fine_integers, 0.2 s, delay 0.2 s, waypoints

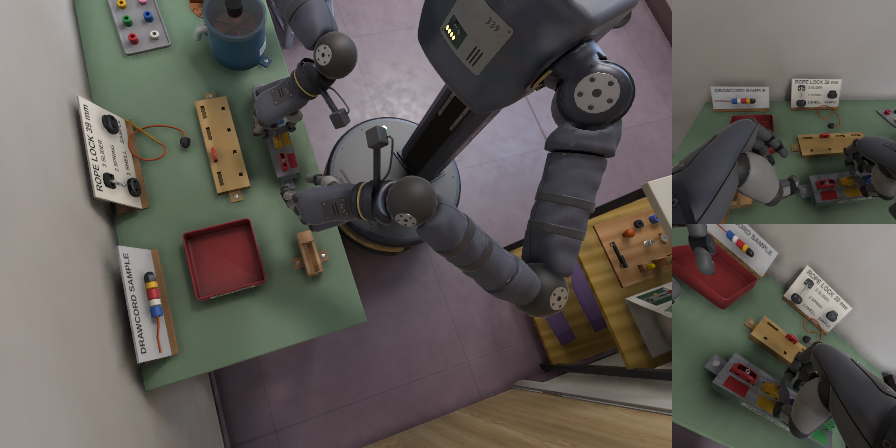R 487 -81 50, 0 0 -100, 96 -28 -1, 0, tips 17 37 106, 19 54 108, 6 43 75, -10 40 66, -21 39 59. L 526 62 133, -7 -64 -77, -99 11 0, 16, tips 15 -26 124, 15 -69 126, 6 -44 74, -10 -40 66, -21 -39 59. Base. Camera 708 272 812, -28 -16 -95, -82 55 15
48700,-8057,5028,-25108,-18787,30,0,1747,3746,10643,1889,5399,10811,580,4291,7451,-982,4037,6613,-2124,3923,5930,52587,6250,13278,17035,-18976,6151,1568,1529,-2554,12405,1544,-6870,12560,648,-4374,7381,-1008,-3972,6574,-2123,-3921,5941,0,0,0

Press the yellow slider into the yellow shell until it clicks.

48612,-8095,4171,-25124,-18797,-109,0,1747,4047,10644,1898,5104,10798,569,4358,7395,-986,4042,6631,-2097,3923,5930,52576,6231,13283,17035,-18978,6150,1617,1535,-2564,12406,1530,-6850,12554,639,-4399,7322,-1013,-3981,6571,-2094,-3911,5946,-5,0,-7
